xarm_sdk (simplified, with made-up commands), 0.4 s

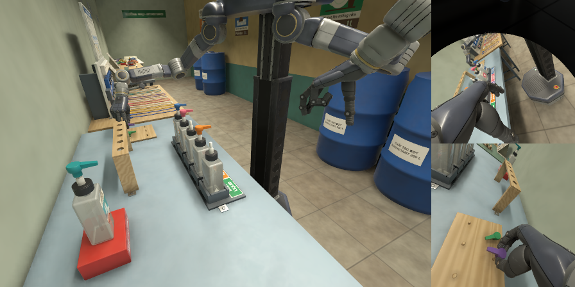R 543 -370 858, 0 0 -100, 63 78 0, 17, tips 15 31 124, 24 62 125, 6 64 125, -10 40 58, -21 41 53. L 242 449 1036, -1 0 -100, 0 100 0, 94, tips 15 8 124, 24 -101 125, 6 -101 125, -10 -40 66, -21 -39 60. Base. Camera 759 663 1222, -53 -71 -46, -79 62 -5
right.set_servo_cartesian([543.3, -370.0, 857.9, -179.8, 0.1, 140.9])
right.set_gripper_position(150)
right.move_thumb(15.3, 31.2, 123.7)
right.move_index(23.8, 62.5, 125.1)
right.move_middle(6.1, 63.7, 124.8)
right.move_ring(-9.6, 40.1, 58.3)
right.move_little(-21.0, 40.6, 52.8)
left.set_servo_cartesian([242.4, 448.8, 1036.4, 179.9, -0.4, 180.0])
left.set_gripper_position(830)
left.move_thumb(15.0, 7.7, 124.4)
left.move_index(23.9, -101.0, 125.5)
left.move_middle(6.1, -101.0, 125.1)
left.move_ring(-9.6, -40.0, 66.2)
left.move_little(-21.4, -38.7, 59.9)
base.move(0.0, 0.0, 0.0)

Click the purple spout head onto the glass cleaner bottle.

right.set_servo_cartesian([527.2, -293.7, 893.2, -179.7, 0.1, 142.2])
right.set_gripper_position(17)
right.move_thumb(17.2, 51.0, 116.7)
right.move_index(22.1, 52.4, 122.0)
right.move_middle(5.7, 54.0, 120.9)
right.move_ring(-10.6, 41.6, 56.7)
right.move_little(-21.3, 41.7, 51.2)
left.set_servo_cartesian([242.2, 449.0, 1036.3, 179.9, -0.3, 180.0])
left.set_gripper_position(831)
left.move_thumb(15.0, 7.9, 124.6)
left.move_index(23.8, -100.6, 125.5)
left.move_middle(6.0, -101.2, 125.1)
left.move_ring(-9.6, -39.9, 66.1)
left.move_little(-21.2, -38.6, 59.9)
